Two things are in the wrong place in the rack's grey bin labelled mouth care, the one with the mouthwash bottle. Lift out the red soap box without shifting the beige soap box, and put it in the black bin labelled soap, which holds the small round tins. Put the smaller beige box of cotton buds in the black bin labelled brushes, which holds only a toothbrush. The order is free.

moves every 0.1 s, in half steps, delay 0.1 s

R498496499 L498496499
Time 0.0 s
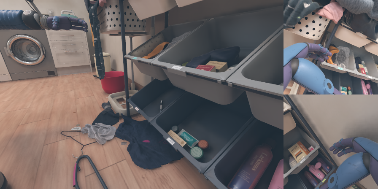C522 R506496229542537582587510451116t515473639i523611642m506611642r489611637e345510191 L419484415570530435430512430116t515527639i523389642m506389642r489389637e244466418

L501496496502500499500t500497501i500504500m500504500r500504500
L507498492506502500500t500496502i500505500m500505500r500505500
L515500484511504499500i500505500m500505500r500505500
L524502476515508498500t500496501i500505500m500505500r500505500
L533504466521510498500t500495501i500505500m500505500r500505500
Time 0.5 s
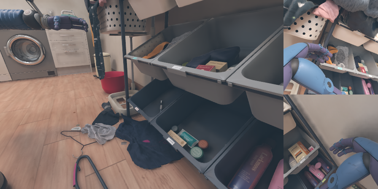C522 R506496229542537582587510451116t515473639i523611642m506611642r489611637e345510191 L421485413569534436429516432113t515523640i523395642m506395642r490394637e246466420

L542504458528510498500t500494501i500505500m500505500r500505500
R499496498 L548506454532512497500t500494500i500505500m500505500r500505500
L548506452534514498500i500505500m500505500r500505500
L549506450534514498500t500496500i500505500m500505500r500505500
L551506449534514498500t499497502i500505500m500505500r500505500
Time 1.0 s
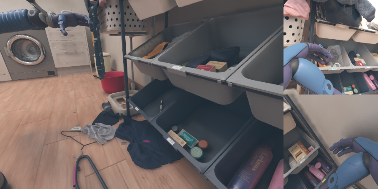C522 R506496229542537582587510451116t515473639i523611642m506611642r489611637e345510191 L433489402562550440422534448096t515514641i523403642m506403642r490402637e258478421

L551506451534512498500t500495500i500505500m500505500r500505500
L549508450534512498500t500498499i500505500m500505500r500505500
L549508450532514497500t500497499i500505500m500505500r500505500
L549506450532514497500t500498500i500505500m500505500r500505500
L549508448534514498500i500505500m500505500r500505500
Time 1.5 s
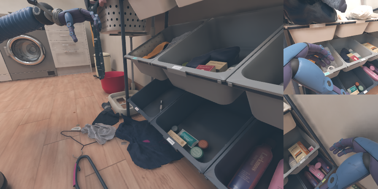C522 R506496229542537582587510451116t515473639i523611642m506611642r489611637e345510191 L447493389557565450418549470086t515512644i523411642m506411642r490411637e276491422

L549508448534514498500t500495499i500505500m500505500r500505500
L549508448532514497500t500497500i500505500m500505500r500505500
L549506448532514497500t500497500i500505500m500505500r500505500
L547508448534512498500t500496501i500505500m500505500r500505500
L547508448534512498500t500496501i500505500m500505500r500505500
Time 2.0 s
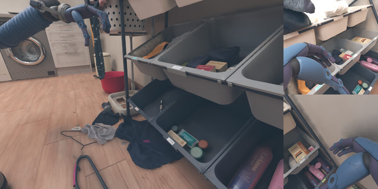C522 R506496229542537582587510451116t515473639i523611642m506611642r489611637e345510191 L460496376553577466417556498071t515505642i523420642m506419642r490419637e296498425

L549508448532514497500t500495501i500505500m500505500r500505500
L549508448532514497500i500505500m500505500r500505500e586514507
L549508450534514498500t500496500i500505500m500505500r500505500e587512503
L550508453534514498500t500496500i500505500m500505500r500505500
R498496499 L553508456532514497500t500495501i500505500m500505500r500505500
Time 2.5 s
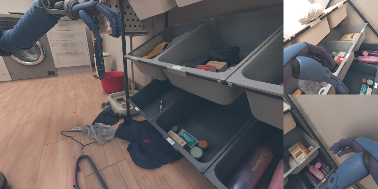C522 R506496229542537582587510451116t515473639i523611642m506611642r489611637e345510191 L474500363552584485420554525055t515498643i523428642m506427642r490427637e318503426

L555508458532514497500t499495501i500505500m500505500r500505500
L556508461532514497500t499495501i500505500m500505500r500505500
L555506463532514497500t500496500i500505500m500505500r500505500
L559506466532514497500t500496500i500505500m500505500r500505500
L561506471534514498500t500496500i500505500m500505500r500505500
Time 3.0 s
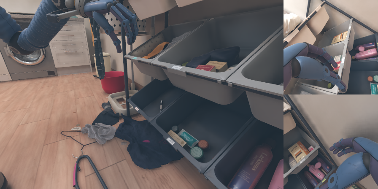C522 R506496229542537582587510451116t515473639i523611642m506611642r489611637e345510191 L489504354553585505425544550040t515491644i523436642m506436642r490435637e343501428

L564506476534514498500t500495500i500505500m500505500r500505500
L565506480532514497500t500495500i500505500m500505500r500505500
L567504485532514497500t500495500i500505500m500505500r500505500
L569504487532514497500t500495500i500505500m500505500r500505500
L571502494532514497500t500495500i500505500m500505500r500505500
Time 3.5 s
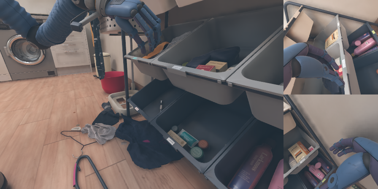C522 R506496229542537582587510451116t515473639i523611642m506611642r489611637e345510191 L508506350557579524434526570023t515482644i523444642m506444642r490443637e368495429

L570502498530512497500t500495500i500505500m500505500r500505500
L564500503526510497500t500495500i500505500m500505500r500505500
L553500504521510498500t500495500i500505500m500505500r500505500
L540498506515508498500t500495500i500505500m500505500r500505500
L526496504511506499500t500495500i500504500
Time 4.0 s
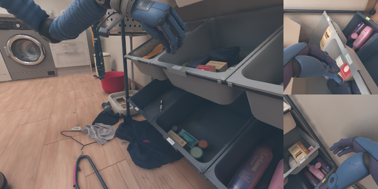C522 R506496229542537582587510451116t515473639i523611642m506611642r489611637e345510191 L525508351561570536442508581007t515474644i523452642m506452642r490451638e386487428

L512496502t500495500
Lt500496500
L498496499t500496499
L498494499501500498500t500497499
Lt500496499
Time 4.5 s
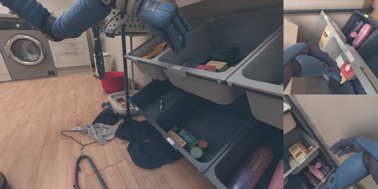C522 R506496229542537582587510451116t515473639i523611642m506611642r489611637e345510191 L528508351562569538443506582000t515468644i523455642m506454642r490454637e389485428

Lt500495500i500498500m500498500r500500498
Li498491500m500491499r501516490
Lt500497500i498491500m500491499r501516490
Li498485503m500487502r502515489
Li499481505m500482507r502513488
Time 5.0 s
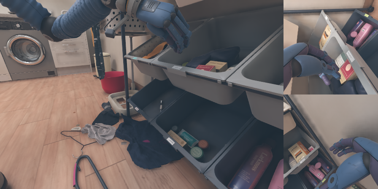C522 R506496229542537582587510451116t515473639i523611642m506611642r489611637e345510191 L528507351562569538443506582002t515463644i521446643m506446641r491469628e389485428

Li499481504m500481506r502513487
Li500480502m500481504r501512487
Li501480501m500480503r501508489
Li501481500m500480502r500504491
Li501483498m500480500r500501493
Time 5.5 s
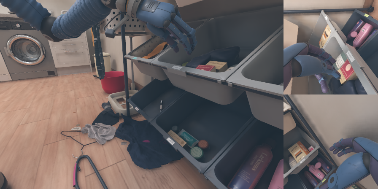C522 R506496229542537582587510451116t515473639i523611642m506611642r489611637e345510191 L528507351562569538443506582035t515463644i521412648m506414650r493487608e389485428

Li501486497m500483498r500500494
Li501487496m500484497r500500494
Li501487496m500485496r500500494
Li501486495m500486495r500499494
Li501486495m500486495r500499494
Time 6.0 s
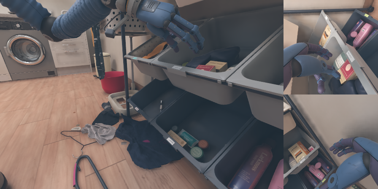C522 R506496229542537582587510451116t515473639i523611642m506611642r489611637e345510191 L528507351562569538443506582061t515462644i523388643m506386646r493487597e389485428

Li501488495r500499494
L499494498m500495498r500499494
L499492498r500499494
Lr500498495
Lr500498495
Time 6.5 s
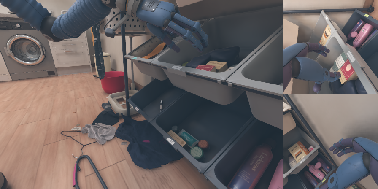C522 R506496229542537582587510451116t515473639i523611642m506611642r489611637e345510191 L528507351562569538443506582072t515461644i524374637m506374642r493485586e389485428

L498496499r499498495
Lr499499498
L503504503r500499498
L511512505499500502500r500499498
L522526511
L531534516499498502500r500499498
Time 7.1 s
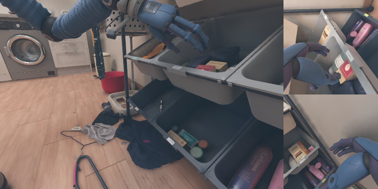C522 R506496229542537582587510451116t515473639i523611642m506611642r489611637e345510191 L529509352562569538443506582074t515462644i524374637m506374642r492482580e390485428

L536542519498498501500r500499498
L538544520r500499498
L535540517498500501500r500499498
L530534511r500499498
L523526507r500499498
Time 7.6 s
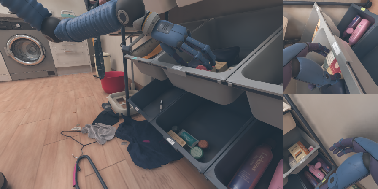C522 R506496229542537582587510451116t515473639i523611642m506611642r489611637e345510191 L538521356560571537442506581074t515462644i524374637m506374642r492481577e393486424

L516518503r500499498
L514512502r500499498
L512510502r500498498
L506506502
L500498500500500500500r499498498
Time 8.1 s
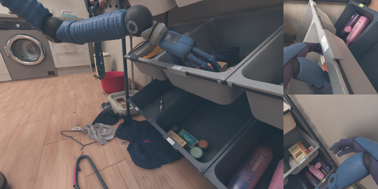C522 R506496229542537582587510451116t515473639i523611642m506611642r489611637e345510191 L543527358560571537442506582074t515462644i524374637m506374642r492479574e395487421

hold
hold
Li500506503m500505501
Li501508503m500509502
Li503509503m501509502
Li502509503m501509502
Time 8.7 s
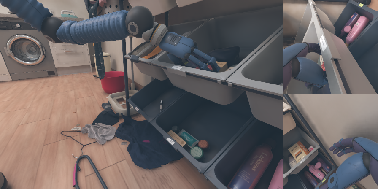C522 R506496229542537582587510451116t515473639i523611642m506611642r489611637e345510191 L543528358560571537442506582067t515462644i525381640m506381643r491477572e395487421

Li501509503m500509502
Li499509502m500509501
Li499509502m500509501
Li499509502m500509501
Li499509501m500509500
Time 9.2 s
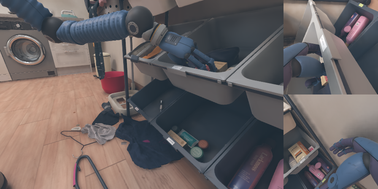C522 R506496229542537582587510451116t515473639i523611642m506611642r489611637e345510191 L543527358560571537442506582057t515465645i526394644m507394645r491477572e395487421

Li499509501m500509500
Lt501495499i499507501m500507500
Lt501493499i499505501
Lm500505500
L498494499
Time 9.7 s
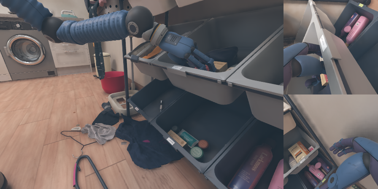C522 R506496229542537582587510451116t515473639i523611642m506611642r489611637e345510191 L543527358560571537443506582056t514467644i525396644m507396645r491477572e395487421

L495486496t501494499
L491472495
L484452491
L476438489
L469422484501500496500
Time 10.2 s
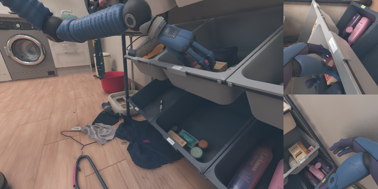C522 R506496229542537582587510451116t515473639i523611642m506611642r489611637e345510191 L541521356560571537443506582056t515467644i525396644m507396645r491477572e395486423

L463414478504498495500
L452414473506498494500
L439424467505498491500
L424458462505498491500
L413498457506498494500
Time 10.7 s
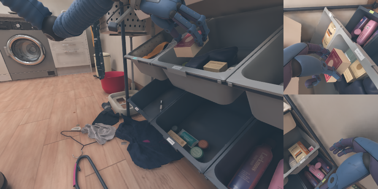C522 R506496229542537582587510451116t515473639i523611642m506611642r489611637e345510191 L529501350564566540442507581056t515467644i525396644m506396645r491477572e392485427

L411528456506498494500
L413542457504498493500
L414552459504498493500
L421558465504498493500
L446574484502496494500
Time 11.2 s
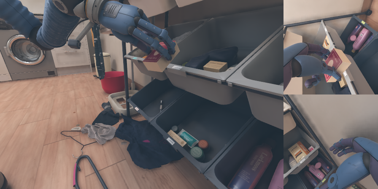C522 R506496229542537582587510451116t515473639i523611642m506611642r489611637e345510191 L506511339567560544441507581056t515467644i525396644m506396645r491477572e376496423

L475588505502496494500
L508590523501496496500
L531586537499496498500
L543580543498496499500
L545578543498496499500
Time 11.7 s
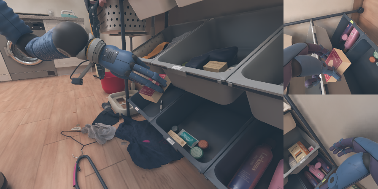C522 R506496229542537582587510451116t515473639i523611642m506611642r489611637e345510191 L505535344567558546438509578056t515467644i525396644m506396645r491477572e363504418

L548572542496496499500
L550568540496498501500
L555562538
L558558536497500503500
L558554536496500505500
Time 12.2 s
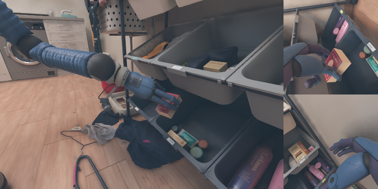C522 R506496229542537582587510451116t515473639i523611642m506611642r489611637e345510191 L519555355565560546436510577056t515467644i525396644m506396645r491477572e367506413

L560548535496500505500
L561546533495500503500
L561546533495500503500
L561546533496502505500
L561544533496502505500
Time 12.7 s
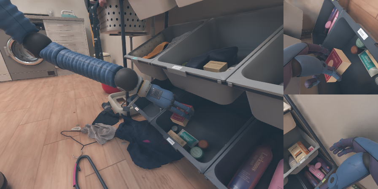C522 R506496229542537582587510451116t515473639i523611642m506611642r489611637e345510191 L536570364563564544436510576056t515467644i525396644m506396645r491477572e379504408

L560544535494500505500
L559548533494500505500
L556544530496502505500
L547538525496502505500
L532532520494500505500
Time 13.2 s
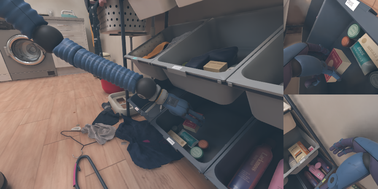C522 R506496229542538582587510451116t515473639i523611642m506611642r489611637e345510191 L552584372560569541436510576056t515467644i525396644m506396645r491477572e398497401

L521526513
L514522508497500503500
L512520508496500505500
L510516507
L509512505497500503500
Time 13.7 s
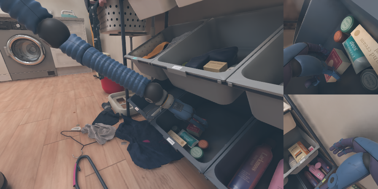C522 R506496229542537582587510451116t515473639i523611642m506611642r489611637e345510191 L557592376557572539436510576056t515467644i525396644m506396645r491477572e409492395

L502506501
hold
hold
hold
Lt500499500i500494499m500493500
Li500492498m500491499
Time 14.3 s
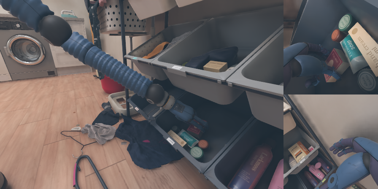C522 R506496229542537582587510451116t515473639i523611642m506611642r489611637e345510191 L558594376557573538436510576056t515467644i525396644m506396645r491477572e413490393

Li500491498m500491499
Lt500501500m500494500
Li500499500m500498501
Lm500501501
Li499500500m500501499
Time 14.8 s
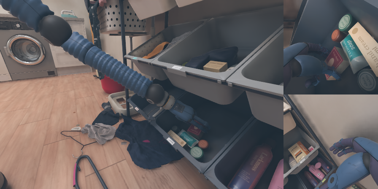C522 R506496229542537582587510451116t515473639i523611642m506611642r489611637e345510191 L558594376556573538436510576067t515467644i525386642m507384645r491477572e413490393

Lm500498498
Li499499499
Lm499499498
hold
Lm500501499
hold
L492486498502502499500
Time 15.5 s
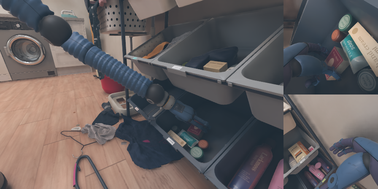C522 R506496229542537582587510451116t515473639i523611642m506611642r489611637e345510191 L558594376556573538436510576067t515467644i524386641m506384642r491477572e413490393

L485474493503500497500
L474460490504500495500
L463450485504498493500
L453442477503496490500
L441438467499494489500
